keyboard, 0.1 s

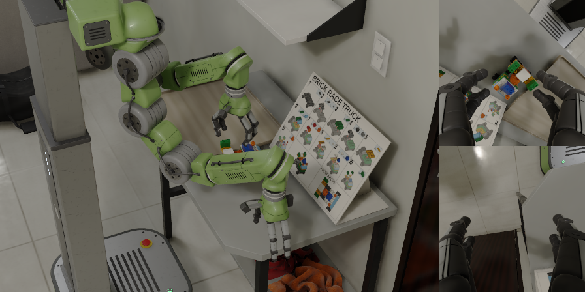R 141 1338 1344, 0 100 0, -28 0 96, 126, tips 18 -74 147, 18 74 147, -18 74 147, -18 -74 147. L 47 1252 1693, 0 100 0, -87 0 50, 76, tips 18 46 146, 18 -46 147, -18 -46 146, -18 46 147. Base. Camera 1439, 0 61 79, 100 0 0

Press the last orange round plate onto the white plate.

L> a1 r1 s3
